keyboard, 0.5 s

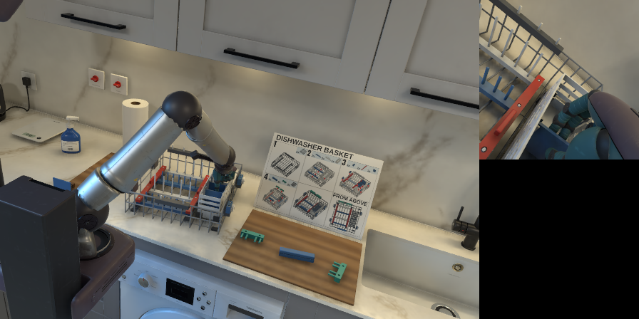R 24 814 1301, -3 100 7, 14 -7 99, 15, tips 15 32 125, 24 62 125, 6 61 125, -10 41 66, -21 39 59. Base. Camera 900, 6 47 88, 99 -13 0

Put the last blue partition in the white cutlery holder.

> a16 r49 w9 x1
